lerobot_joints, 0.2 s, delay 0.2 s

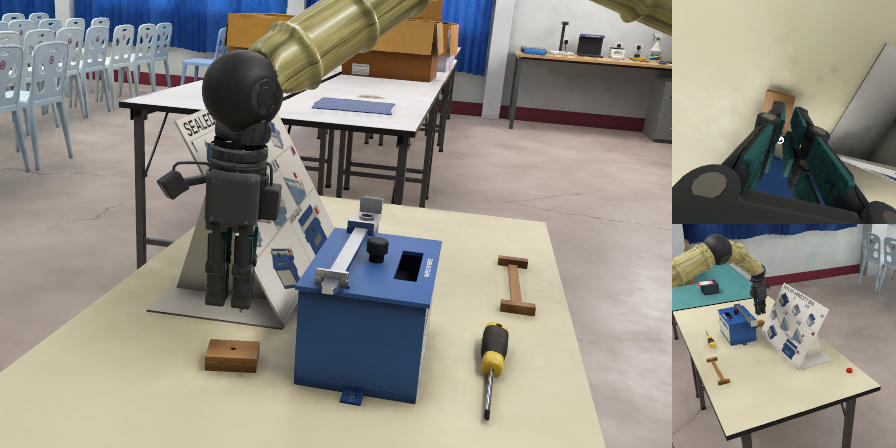R joints 112 -7 46 66 -47 -60 44, 850 199 91, 4 2 -100, 16 -99 -1, 10. Torso joints 565. Camera 600 936 425, 17 -94 -30, -98 -19 7
{"j1.pos": 112.5, "j2.pos": -6.7, "j3.pos": 45.8, "j4.pos": 66.5, "j5.pos": -46.8, "j6.pos": -60.0, "j7.pos": 44.0, "grip.pos": 9, "t1.pos": 564.6}

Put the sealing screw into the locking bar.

{"j1.pos": 124.2, "j2.pos": 2.0, "j3.pos": 43.5, "j4.pos": 86.0, "j5.pos": -50.8, "j6.pos": -48.4, "j7.pos": 53.7, "grip.pos": 0, "t1.pos": 564.9}
